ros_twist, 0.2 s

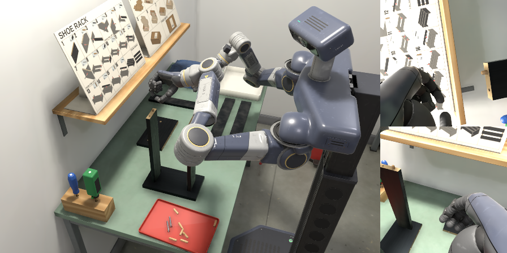R 443 -119 372, 0 50 -87, 100 -1 -1, 50, tips 15 14 125, 21 79 125, 4 79 126, -12 80 122, -28 82 109. L 564 110 449, 57 60 -57, -76 64 -9, 6, tips 18 -32 106, 18 -62 108, 7 -44 74, -10 -40 66, -22 -39 60. Base. Camera 138 1001 1093, 24 -75 -62, -95 -31 0

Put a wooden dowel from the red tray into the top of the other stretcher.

right_twist: {linear: {x: 0.002, y: 0.005, z: 0.000}, angular: {x: 0.00, y: 0.00, z: 0.00}}
right_gripper: {position: 0.050}
right_thumb: {thumb_x: 0.000, thumb_y: 0.000, thumb_z: 0.000}
right_index: {index_x: 0.000, index_y: 0.000, index_z: 0.000}
right_middle: {middle_x: 0.000, middle_y: 0.000, middle_z: 0.000}
right_ring: {ring_x: 0.000, ring_y: 0.000, ring_z: 0.000}
right_little: {little_x: 0.000, little_y: 0.000, little_z: 0.000}
left_twist: {linear: {x: -0.029, y: 0.157, z: -0.031}, angular: {x: -0.48, y: 0.02, z: 0.48}}
left_gripper: {position: 0.006}
left_thumb: {thumb_x: 0.000, thumb_y: 0.000, thumb_z: 0.000}
left_index: {index_x: 0.000, index_y: 0.000, index_z: 0.000}
left_middle: {middle_x: 0.000, middle_y: 0.000, middle_z: 0.000}
left_ring: {ring_x: 0.000, ring_y: 0.000, ring_z: 0.000}
left_little: {little_x: 0.000, little_y: 0.000, little_z: 0.000}
cmd_vel: {linear: {x: 0.000, y: 0.000}, angular: {z: 0.00}}
